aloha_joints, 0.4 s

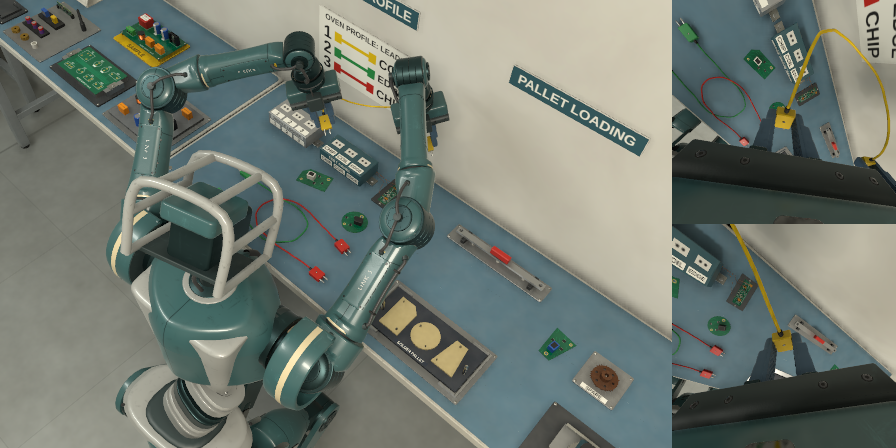R joints 123 4 -99 41 -79 107 -11, 582 -111 1116, 21 -18 -96, 68 -68 28, 23. L joints 133 27 -103 77 -59 91 95, 500 108 1112, 21 -14 -97, 67 -70 25, 23. Torso joints 257. Base. Camera -359 -563 2168, 49 36 -80, 61 -79 2
[2.319, 0.464, -1.796, 1.348, -1.022, 1.589, 1.655, 0.21, 2.154, 0.077, -1.728, 0.712, -1.387, 1.870, -0.200, 0.21, 0.257, 0.000, 0.000, 0.000]

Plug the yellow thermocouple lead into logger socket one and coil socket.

[2.320, 0.463, -1.796, 1.349, -1.022, 1.589, 1.656, 0.00, 2.155, 0.081, -1.727, 0.718, -1.386, 1.870, -0.198, 0.00, 0.257, 0.013, 0.052, 0.040]
